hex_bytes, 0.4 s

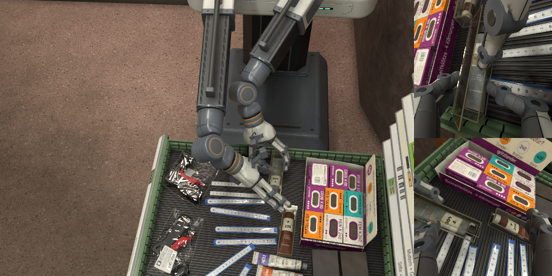R 113 1114 608, 72 69 -10, 18 -33 -93, 126, tips 0 -76 145, 12 74 147, -12 74 147. L 116 1167 707, 34 78 -53, -90 44 7, 32, tips 0 12 138, 12 -38 148, -12 -36 148. Camera 1185, -6 82 58, 100 7 0

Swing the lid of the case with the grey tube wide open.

81C8197C68008008000008007CF7F280080080080080080083A7787A1652808708DC3800800800800800800800800800
